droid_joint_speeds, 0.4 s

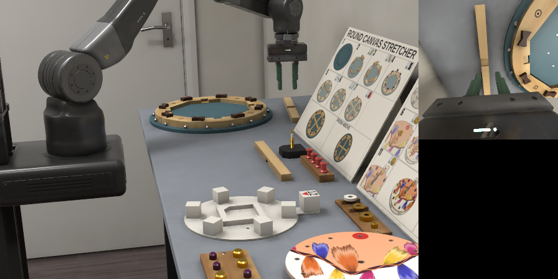R joints -31 58 51 0 71 -51, 663 284 77, -1 -1 -100, -99 13 1, 32. Torso joints 487. Base. Camera 161 -1666 488, 13 95 -27, 99 -15 -5

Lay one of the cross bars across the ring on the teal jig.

[0.00, 0.14, -0.05, 0.00, -0.10, 0.06, 0.71, 0.000, 0.000, 0.000, 0.000]
